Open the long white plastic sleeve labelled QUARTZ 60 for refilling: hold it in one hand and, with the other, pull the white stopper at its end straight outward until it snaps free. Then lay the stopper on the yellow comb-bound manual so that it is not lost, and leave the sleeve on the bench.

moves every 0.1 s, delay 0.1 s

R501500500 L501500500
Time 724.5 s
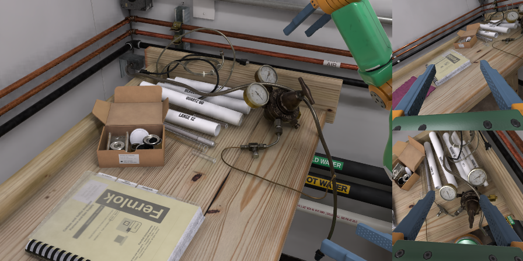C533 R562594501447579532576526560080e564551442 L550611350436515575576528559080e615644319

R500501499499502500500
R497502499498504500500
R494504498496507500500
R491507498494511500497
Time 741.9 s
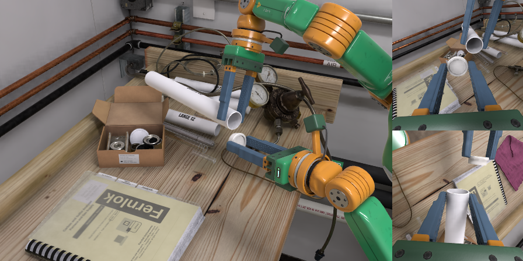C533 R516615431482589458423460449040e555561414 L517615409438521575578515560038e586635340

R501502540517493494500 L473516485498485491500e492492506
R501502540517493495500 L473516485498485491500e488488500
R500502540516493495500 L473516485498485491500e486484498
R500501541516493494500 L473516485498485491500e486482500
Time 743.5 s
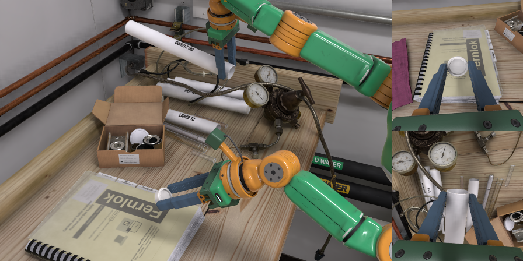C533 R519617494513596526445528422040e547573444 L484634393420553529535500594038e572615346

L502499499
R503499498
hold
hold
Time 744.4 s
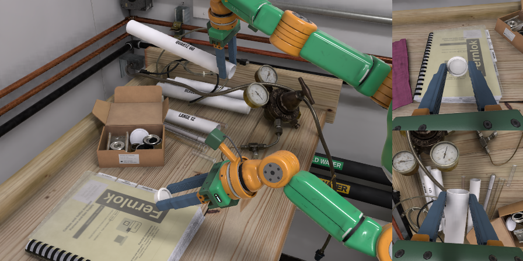C533 R519618494513596526444528422040e547573444 L483634393420553529535500594038e572615346

hold
hold
L502500499
R502505499e500506502 L502505499e500503503
R502513499e500514502 L503513499e500511503
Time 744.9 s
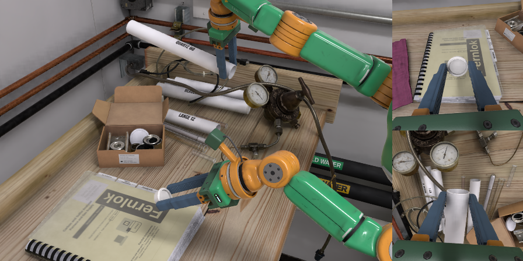C533 R519618494513596526444529422040e547573444 L483634393420553529535500594038e572615346

R503520499e499520501 L503520499e500517502
R503523499e499522499 L502523499e500519502
R502522498e499522500 L502522499e500519502
R502520498e500521501 L502519499e499518502
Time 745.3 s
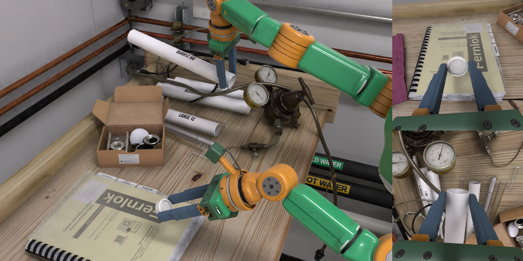C533 R520626494513596526444529422040e547580443 L484642393420553529534500594038e573622346

R502518498e501520503 L502517499e499517502
R502513498e502519506 L502512499e498515502
R503505499e502512505 L502505499
hold
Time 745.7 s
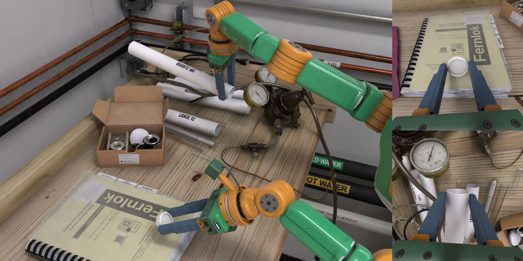C533 R519634494513596526444529422040e547588443 L483650393420553529535500594038e572630346

hold
L503500499
hold
L502501499
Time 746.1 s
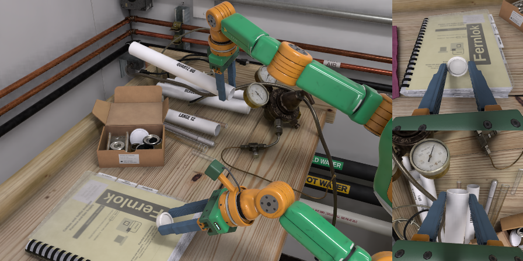C533 R520634494513596526444528422040e547589444 L484650393420553529535500594038e572631346

L502503500
L502505500
L502508499e499499500
L501510499e498497499
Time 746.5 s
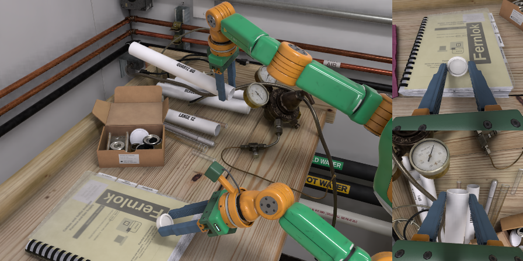C533 R520634494513596526444529422040e547589444 L484651393420553529535500594038e573631346

L500509500e499497502
L499508500e499497505
L498506501e497494507
L497506501e497492509
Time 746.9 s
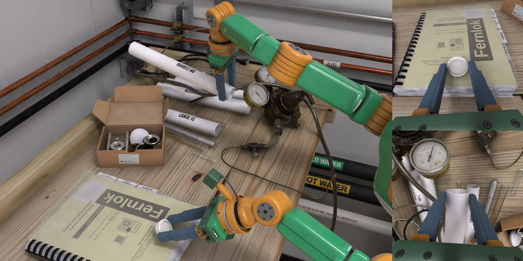C533 R520634494513596526444529422040e547589444 L483655394420552530535500594038e572631346

L494508502e497491511
L492509502499499498500e499490512
L493510502499499498500
R498501500 L495511501
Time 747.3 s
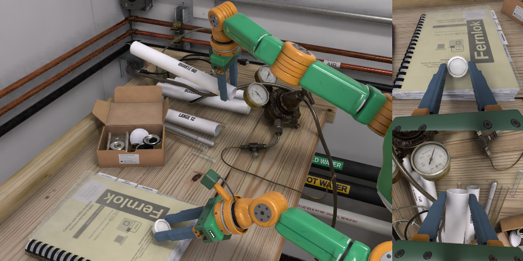C533 R520634494513596526444529422040e547590444 L481656394420552529534500594038e571627349

L498509501
hold
L502504499
hold
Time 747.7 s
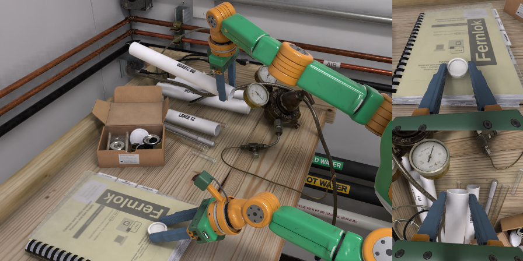C533 R520634494513596526444528422040e547589444 L479658395420552529534500594038e571625353

hold
R501501500 L502504499500500499518
R501506501500501500500
R501512502 L502500499e498495499
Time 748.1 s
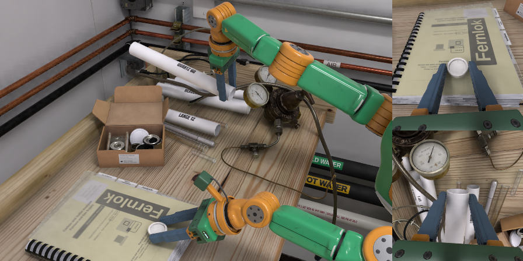C533 R520634494513596526444528422040e547589444 L479658395420552529534500594050e572625353

R503520504499502499500 Le498494498
R505525504499502498500 L503499498
R506528504499500498500 L503498499
R508529503499498497500 L504497499
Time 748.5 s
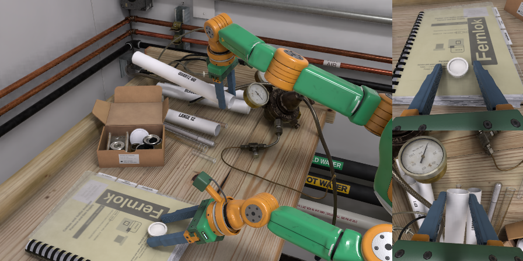C533 R520643496516596524443529423040e546594445 L478658395420553529534500594056e571624352

R509526504499496497500 L507495497
R510521505499495498500 L512492495e497500481
R510517507500494499500 L518488493e497499473
R509514509501494499500 L523483491499500500509
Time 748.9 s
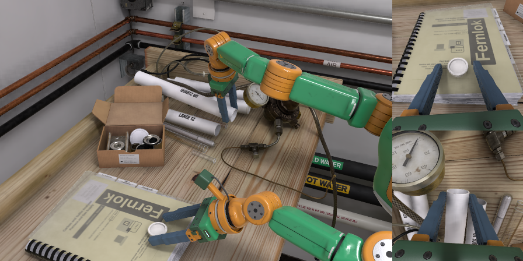C533 R523654499519595523449530419040e544599445 L480656395420553529534500594056e570624347

R508512510501495499500 L526477490
R507510510500497500500 L527474490500500500514
R506508509500499500500 L527473490
R506507508 L525474491500500500504
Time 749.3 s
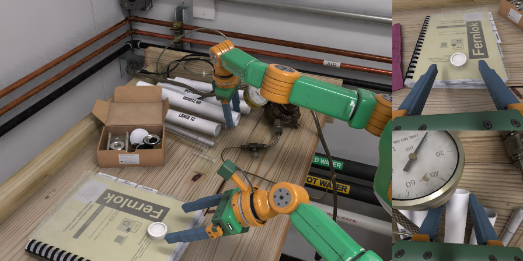C533 R526660503519595524455530416040e545602447 L490647391420553529534500594076e570623334

R505506507 L519480493
R505505506 L513486495
R504504504 L507492497
R504503503500500500510
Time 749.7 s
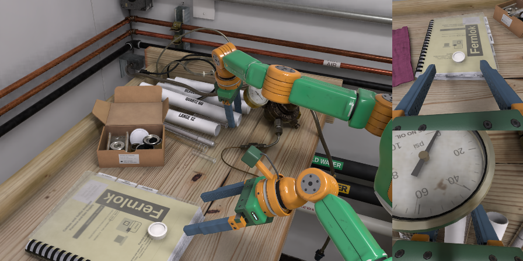C533 R527663507519595525455530416040e545604450 L498638388420553529534500594080e571621328

hold
hold
hold
hold
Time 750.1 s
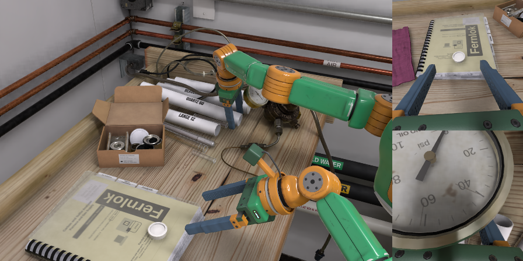C533 R528664508519595524455530416050e546605451 L498638388420553529534500594080e571620328

hold
R502499498
hold
R501497498
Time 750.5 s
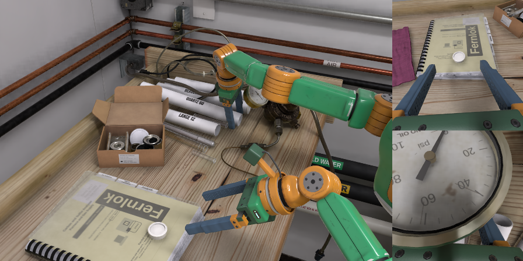C533 R528664508519595525455530416050e546604451 L499638388420553529534500594080e571620328

R500493497
R499488495
R498484492
R495480489
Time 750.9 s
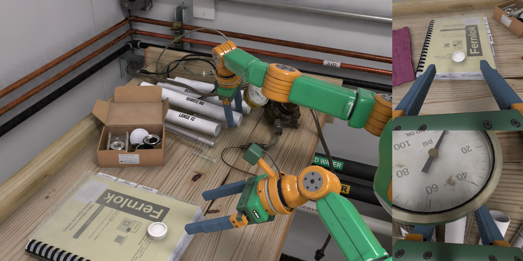C533 R527661507519595525455530416050e546603451 L499638388420553529534500594080e571620328

R493477486500500500506
R490475481
R488474476500500500519
R487475473
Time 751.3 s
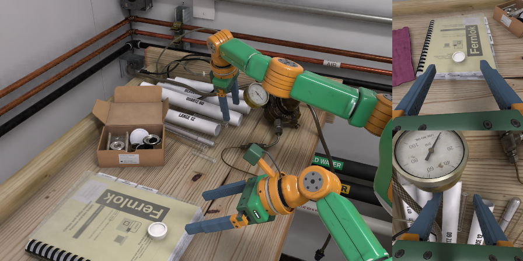C533 R523651501518595525455531416056e546598448 L499638388420553529534500594080e571620328

R488478472499500500508
R491483477
R495488483
R499495490
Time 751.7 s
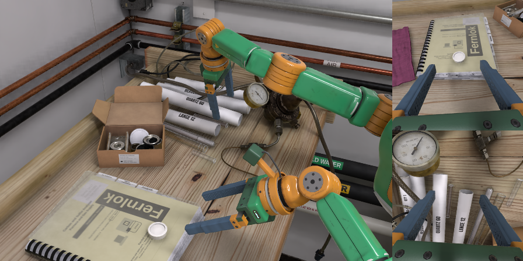C533 R517642491519595525455531416080e546595445 L499638388420553529534500594080e571620328

R501499496
hold
R503500499
hold
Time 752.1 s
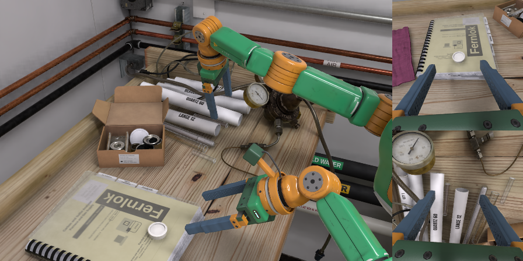C533 R516640489519595525455531416080e546594445 L499638388420553529534500594080e571620328

hold
hold
hold
hold
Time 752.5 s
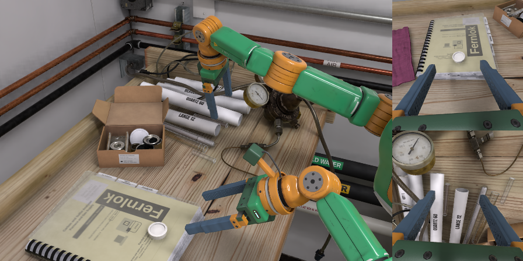C533 R516640489519595524455530416080e546594445 L499638388420553529534500594080e571620328

hold
hold
hold
hold
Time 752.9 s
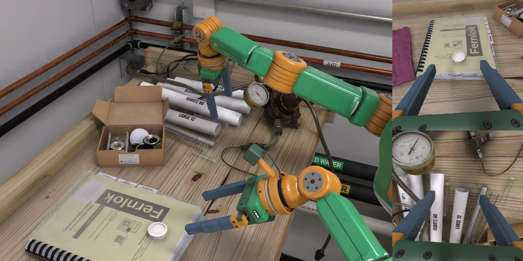C533 R516640489519595524455530416080e546594445 L499638388420553529534500594080e571620328

done
